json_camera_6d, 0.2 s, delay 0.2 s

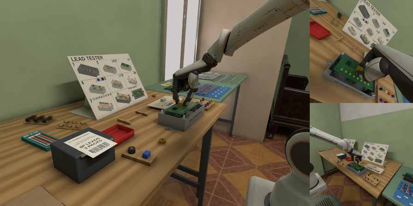R 122 -7 789, -8 94 34, -83 -25 50, 3, tips 22 52 176, 22 89 178, 10 64 90, -14 60 80, -31 59 73. Base. Camera 317, 2 -95 -31
{"arm": {"position": [0.122, -0.007, 0.789], "rotation": [-0.551, 0.242, -0.799, -0.831, -0.251, 0.497], "gripper": 0.003, "thumb": [0.022, 0.052, 0.176], "index": [0.022, 0.089, 0.178], "middle": [0.010, 0.064, 0.090], "ring": [-0.014, 0.060, 0.080], "little": [-0.031, 0.059, 0.073]}, "base": [0.000, 0.000, 0.000]}

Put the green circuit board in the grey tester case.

{"arm": {"position": [0.122, 0.005, 0.795], "rotation": [-0.551, 0.241, -0.799, -0.830, -0.259, 0.494], "gripper": 0.000, "thumb": [0.024, 0.072, 0.170], "index": [0.025, 0.070, 0.172], "middle": [0.010, 0.064, 0.090], "ring": [-0.014, 0.061, 0.080], "little": [-0.030, 0.059, 0.072]}, "base": [0.000, 0.000, 0.000]}
